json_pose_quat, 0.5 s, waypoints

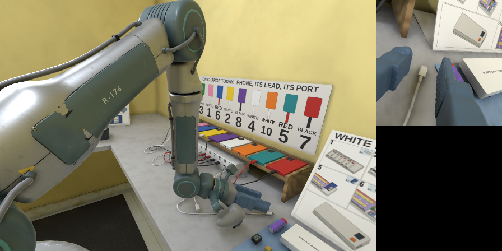R 558 240 47, 93 -19 -32, -16 -98 12, 36. Base. Camera 225 -164 426, 21 94 -28, 98 -21 4
{"arm": {"position": [0.558, 0.240, 0.047], "rotation": [0.095, 0.812, -0.031, 0.574], "gripper": 0.036}, "base": [0.000, 0.000, 0.000]}

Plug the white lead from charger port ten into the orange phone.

{"arm": {"position": [0.589, 0.242, 0.027], "rotation": [0.107, 0.810, -0.043, 0.575], "gripper": 0.016}}
